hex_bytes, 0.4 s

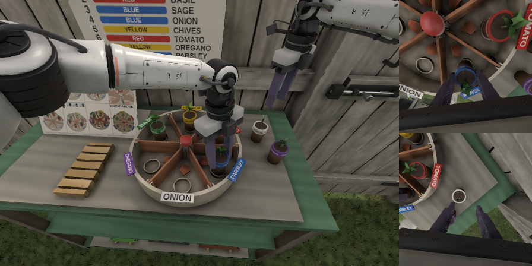R 261 321 468, 0 100 0, 81 0 59, 56. L 64 420 294, 8 99 -11, 80 0 60, 53. Base. Head -5 46. Camera 524, 0 72 69, 100 0 0

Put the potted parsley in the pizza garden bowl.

8008008008008008008F680A7F8827800800800AAA800800800800800
